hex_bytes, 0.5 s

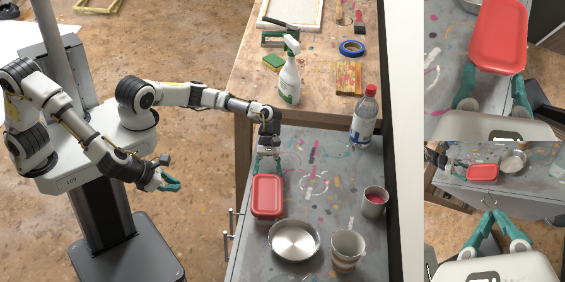R -145 963 852, 72 68 16, 22 0 -98, 0. L 128 1152 1060, -8 65 -76, -99 0 11, 64. Camera 2070, -3 69 73, 100 5 0

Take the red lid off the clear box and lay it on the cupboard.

800800800800800800FFF8018007FE7F77FD7F4770
